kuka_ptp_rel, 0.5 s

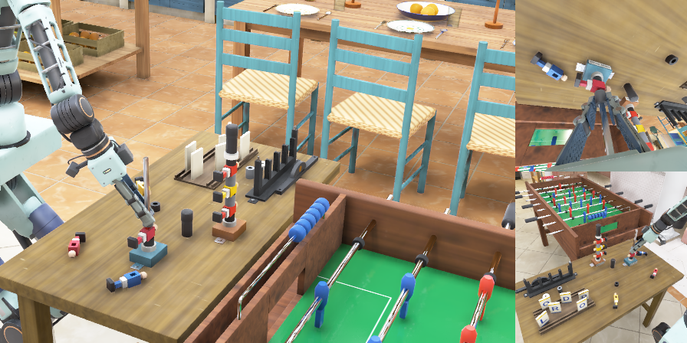R joints 28 26 -3 112 50 37 -100, 536 -153 119, 43 26 -86, -51 86 1, 22. Torso joints 256. Base. Camera 1251 -1414 931, -30 85 -44, 93 36 4

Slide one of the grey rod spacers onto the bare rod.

PTP_REL {A1 0.45, A2 0.93, A3 0.59, A4 0.33, A5 1.24, A6 -1.21, A7 -1.14}
GRIP(38.6)
